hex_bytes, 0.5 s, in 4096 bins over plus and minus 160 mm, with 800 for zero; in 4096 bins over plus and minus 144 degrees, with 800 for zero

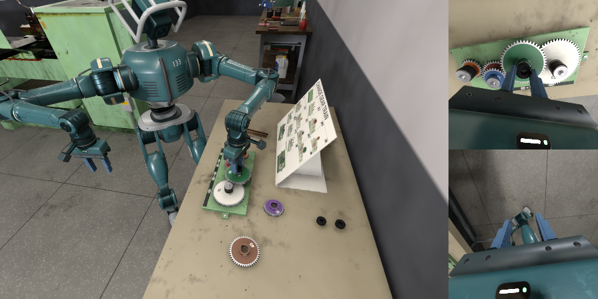R -469 576 565, 0 100 0, -100 0 9, 50. L 30 606 586, 0 100 -1, -55 -1 -84, 28. Base. Camera 687, -2 66 75, 100 3 0

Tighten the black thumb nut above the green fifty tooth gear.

8008008008008008008AD8037FA8017FE7FC887FFF800800800
